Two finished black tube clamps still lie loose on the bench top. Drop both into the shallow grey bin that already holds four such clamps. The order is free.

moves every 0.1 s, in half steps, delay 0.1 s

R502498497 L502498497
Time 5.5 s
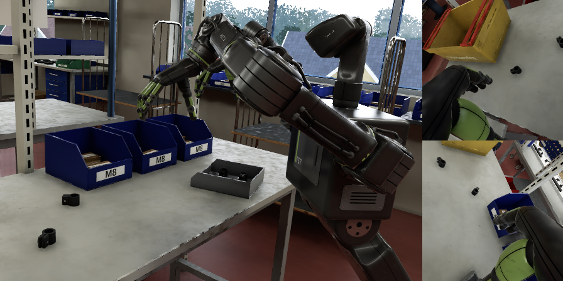C514 R509544565499600500401499485096t515488623i521606624m504606625r487607622l472604602e574528625 L479547484500600500599500516096t515512623i521394624m504394625r487393622l472396602e525517415

hold
Ri501500500r500489501l500498501
Ri502500500m501500500r500458494l502476507 L503498499
Rm502500500r502437467l506446496
Rm502500500r503451448l507440468
Ri501500500r502479458l505464455
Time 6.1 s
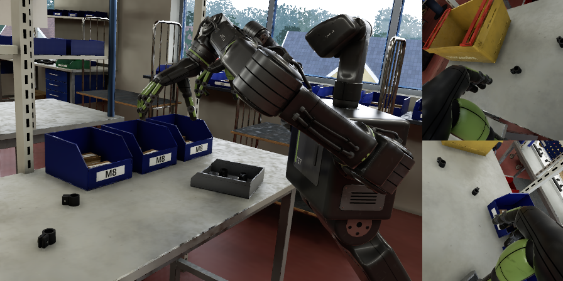C514 R509544565499600500401499485096t515488623i523605624m505606625r488560612l474575609e574528624 L479547484500600500599500516096t515512623i521394624m504394625r487393622l472396602e525517415

Rl501490466
hold
Rt500501500i500499500m500499500r500501495l500501494
R502504508t500512501i500485501m500488500
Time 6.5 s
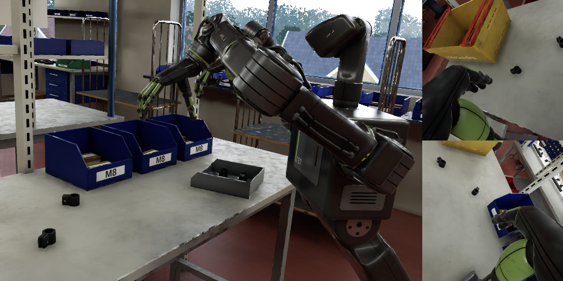C514 R509544565499600500401499485096t515488623i524605624m506606625r490539570l478538563e574528624 L479547484500600500599500516096t515512623i521394624m504394625r487393622l472396602e525517415

R501514524t500512501i500485501
R502518532497500501500t500514501i500488500m500488500
R499516528t500513500i500489500m500488500
R499514521t500513500i500489500m500488500e479550508
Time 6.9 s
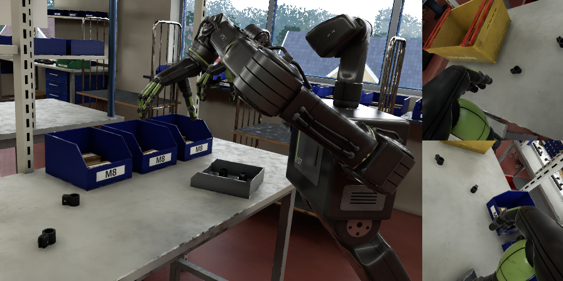C514 R509547570499600499401499485076t515501624i524590625m506594625r490540566l478539560e570538628 L479547484500600500599500516096t515512623i521394624m504394625r487393622l472396602e525517415

R500512519t500506500i500495500m500489500e502528504
R501512517t500504500i500497500m500495500e531508503
R500512519500502500500i500498500m500499500
R501512522t500509499i500494499m500497499r500500498l501500498
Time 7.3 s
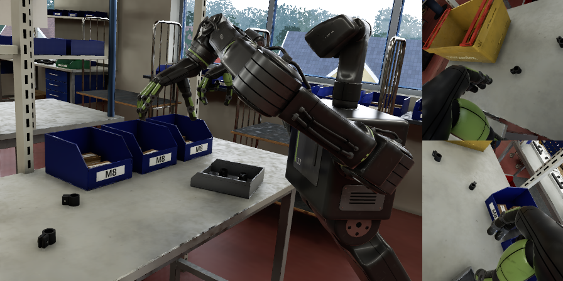C514 R508550575499600499401499485054t515512624i524581625m506580625r490540566l478539560e570546629 L479548484500600500599500516096t515512623i521394624m504394625r487393622l472396602e525517415

R497524536499502502500t500502500i500498500m500498500r500500499l501500500
R490544557496502502500t500499500i500501500m500499500r500500501
R483558572496502502500r500500501l500500501
R476568572496502502500
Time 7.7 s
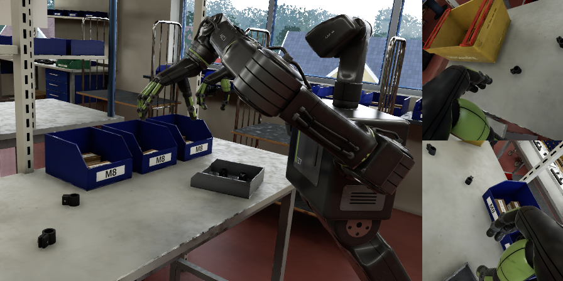C514 R506559586499600497401499487048t515515624i524578625m506579625r490540566l479539559e590544627 L479547484500600500599500516096t515512623i521394624m504394625r487393622l472396602e525517415

R466572559496502502500i500501500
R454576544497504501500
R441576520497504501500
R433570491496502502500
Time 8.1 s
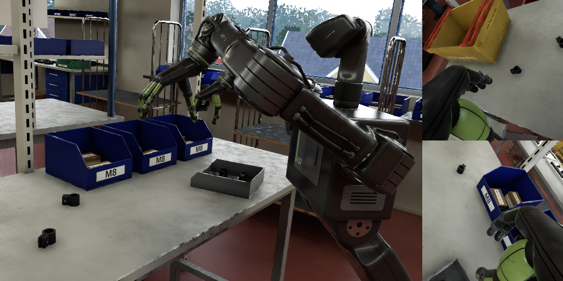C514 R499573597498600494401498489050t515514624i524579625m506579625r490540566l479539560e593544626 L479547484500600500599500516096t515512623i521394624m504394625r487393622l472396602e525517415

R427562466496502502500
R427552447497502501500
R429542432497502501500
R432534424496502502500
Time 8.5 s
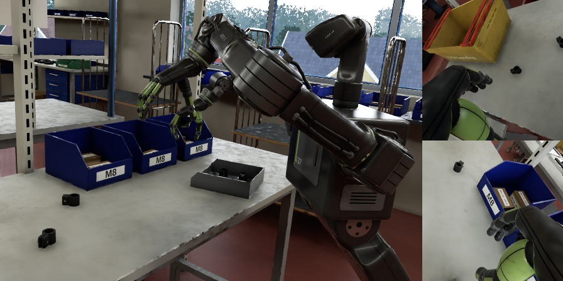C514 R481588590498600490401497490050t515514624i524579625m506579625r490540566l479539560e573548629 L479547484500600500599500516096t515512623i521394624m504394625r487393622l472396602e525517415

R437528420496502502500
R439524417496502502500
R441520416496504502500
R442518415496504502500
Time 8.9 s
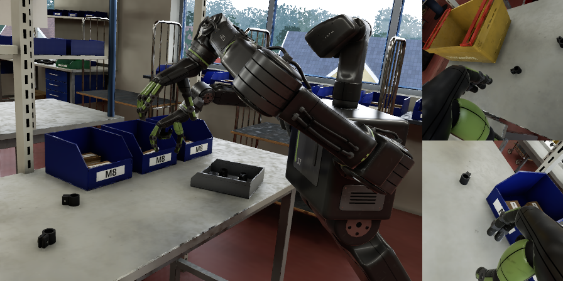C514 R468594576497599488400496492050t515514624i524579625m506579625r490540566l479539560e556555628 L479547484500600500599500516096t515512623i521394624m504394625r487393622l472396602e525517415

R444516413496502502500e409534464
R446514412496502502500
R446512412496502502500
R449514412496502502500
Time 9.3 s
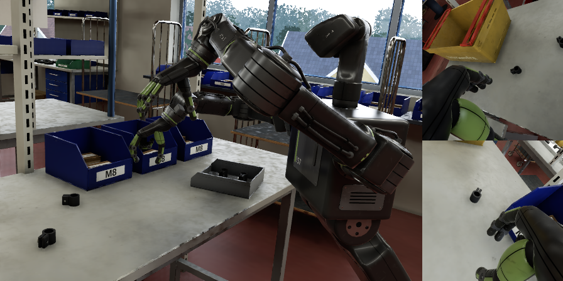C514 R455598557496599484400495494050t515514624i524579625m506579625r490540566l479539560e535563620 L479547484500600500599500516096t515512623i521394624m504394625r487393622l472396602e525517415

R449510412496502502500
R447510411496502502500
R449510412496502502500
R449510412494502501500
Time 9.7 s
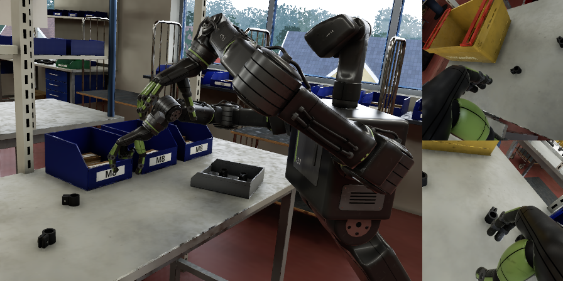C514 R443601537496598481400495495050t515514624i524579625m506579625r490540566l479539560e518569606 L479547484500600500599500516096t515512623i521394624m504394625r487393622l472396602e525517415

R449510412e444510423
R449512412496504502500e448506418
R447510411496504502500
R449514412496502502500
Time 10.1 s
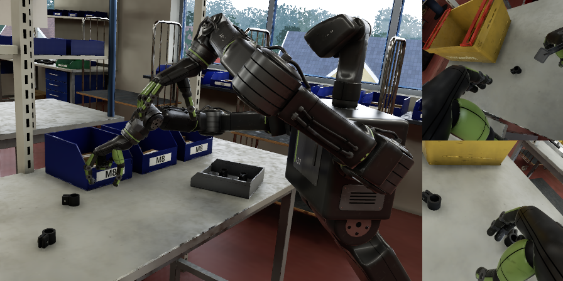C514 R429605516495597478400494498050t515514624i524579625m506579625r490540566l479539560e503572584 L479548484500600500599500516096t515512623i521394624m504394625r487393622l472396602e525517415

R449514412495502504500
R446516412495502504500
R448518421496502502500
R452522433496502502500
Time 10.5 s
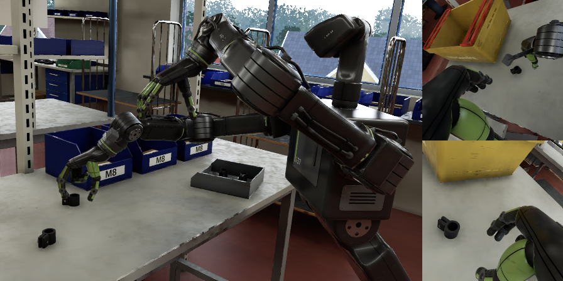C514 R418608498494597475400494499050t515514624i524579625m506579625r490540566l479539560e498573568 L479547484500600500599500516096t515512623i521394624m504394625r487393622l472396602e525517415

R462522448496502502500
R473516467e496492443
R485508486e497488470
R494502499
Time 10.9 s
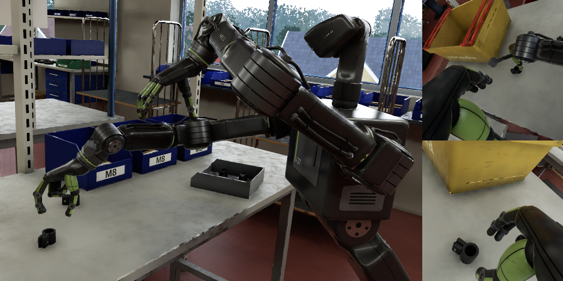C514 R410613486494596473400494500050t515514624i524579625m506579625r490540566l479539560e495573551 L479548484500600500599500516096t515512623i521394624m504394625r487393622l472396602e525517415

R501500503499502502500
hold
hold
R500508493
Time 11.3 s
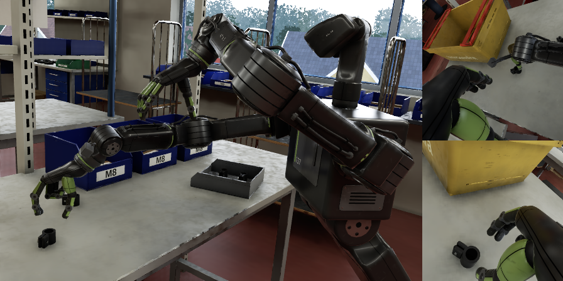C514 R409614486493596473400493501050t515514624i524579625m506579625r490540566l479539560e495572550 L479547484500600500599500516096t515512623i521394624m504394625r487393622l472396602e525516415

R498522485500502500500
R498536480
R497542482500502500500
R500540486 L503498499
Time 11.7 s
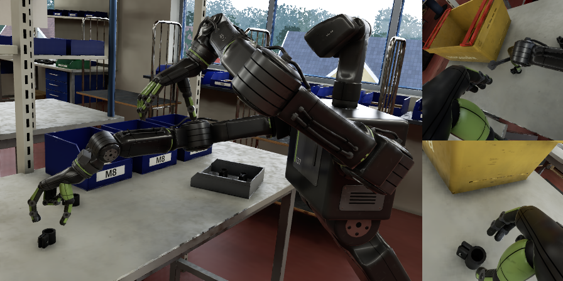C514 R408620483493596473400493502050t515514624i524579625m506579625r490540566l479539560e496574543 L479547484500600500599500516096t515512623i521394624m504394625r487393622l472396602e525517415

R501530491
R501522494
R502512497
R503504499
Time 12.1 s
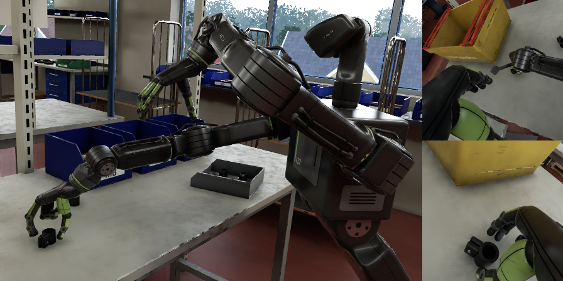C514 R407626481493596473400493502050t515514624i524579625m506579625r490540566l479539560e497576540 L479547484500600500599500516096t515512623i521394624m504394625r487393622l472396602e525517415

hold
hold
hold
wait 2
R504494500
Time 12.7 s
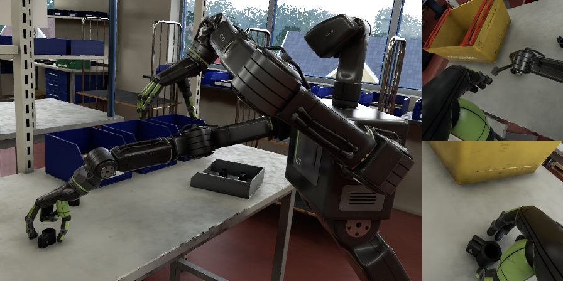C514 R407627480493596473400493502050t515514624i524579625m506579625r490540566l479539560e497577539 L479547484500600500599500516096t515512623i521394624m504394625r487393622l472396602e525517415

R506494501
hold
hold
hold
Rt500510500i500491500m500491500
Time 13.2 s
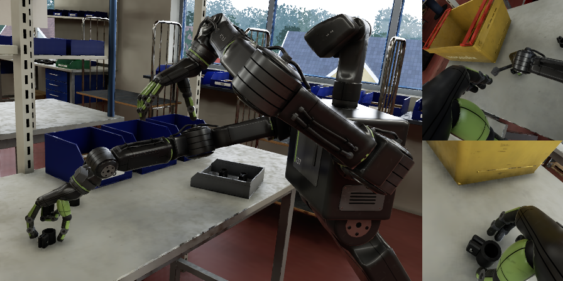C514 R407627481493596473400493502050t515514624i524579625m506579625r490540566l479539560e497577540 L479547484500600500599500516096t515512623i521394624m504394625r487393622l472396602e525517415

Rt500512500i500488500m500488500
Rt500512500i500488500m500488500
Rt500510500i500490500m500493500
Rt500502500i500498500m500495500
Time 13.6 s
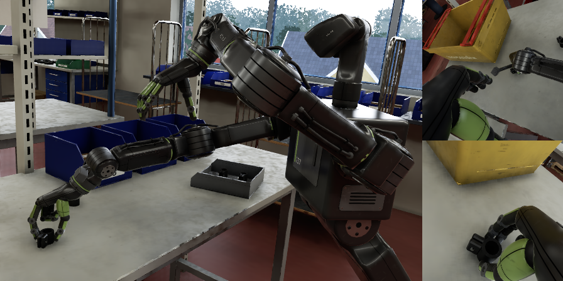C514 R407627481493596473400493502027t515525625i524568626m506567625r490540566l479539560e497577540 L479547484500600500599500516096t515512623i521394624m504394625r487393622l472396602e525517415

Rt501505499i499497499m500497499
Rt501514496i499493498m500494497r500500497l500500498
Rt502523493i499489497m500491496l501500497
Rt502522493m500490496r500500497
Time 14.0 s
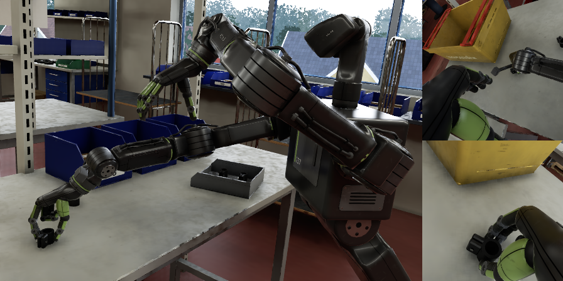C514 R407627481493596473400493502025t515526624i524567626m506565625r490540564l479539558e497577540 L479547484500600500599500516096t515512623i521394624m504394625r487393622l472396602e525517415

Rt502523493i498487497m499488496r500500497l501501497
Rr500500497
Ri498487496r500500497l500500498
Rr500500497l500500498
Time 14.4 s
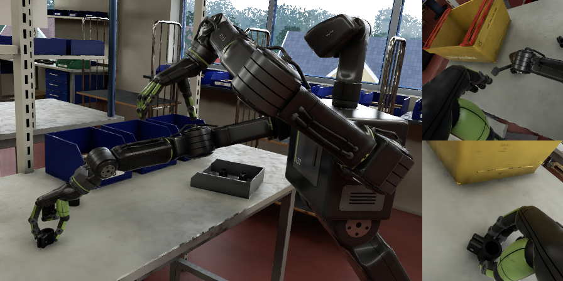C514 R407627480493596473400493502024t515527624i524566626m506565625r490540561l479540555e497577540 L479547484500600500599500516096t515512623i521394624m504394625r487393622l472396602e525517415

R503490502
R507476504i498490497r500501498l500501498
R511456509
R519434519
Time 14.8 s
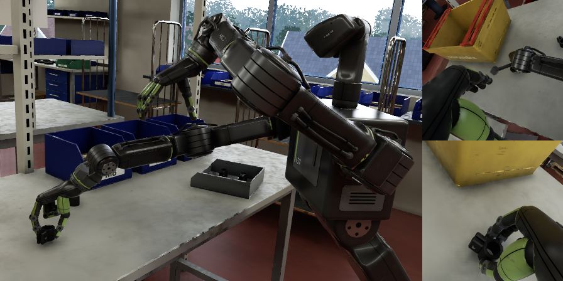C514 R408624481493596473400493502022t515527624i524564625m505565625r490540558l479540552e497576541 L479548484500600500599500516096t515512623i521394624m504394625r487393622l472396602e525517415

R529424530r500501499l500501499e494474567
R542426545
R556434558
R564448568m501488495r499501499
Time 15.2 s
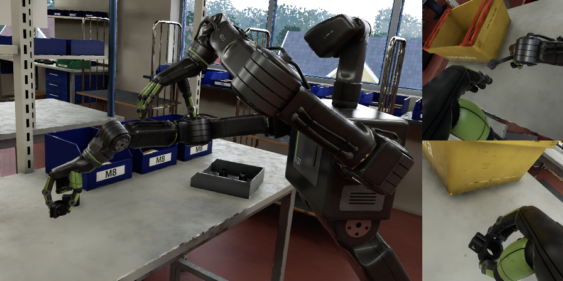C514 R417607491492596473400492503022t515527624i524564625m505565625r490541557l478541551e496571561 L479547484500600500599500516096t515512623i521394624m504394625r487393622l472396602e525517415

R568464573
R570478577
R573488576499498497500e537496596
R574494577
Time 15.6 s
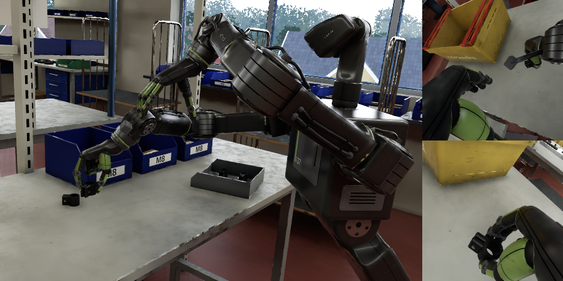C514 R429602505492596473400492503022t516527624i524564625m506565625r490542556l478542551e500572578 L479547484500600500599500516096t515512623i521394624m504394625r487393622l472396602e525517415

R573498579
R573498579
R573498579501498498500
R574500577
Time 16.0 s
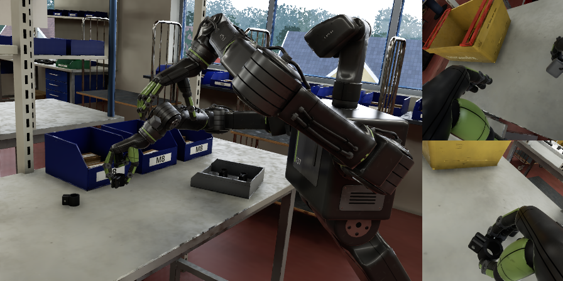C514 R445601522492596472400492502022t516527624i524564625m506565625r490542556l478542551e512571598 L479547484500600500599500516096t515512623i521394624m504394625r487393622l472396602e525517415

R573500576
R573498576
R572498578
R573498576
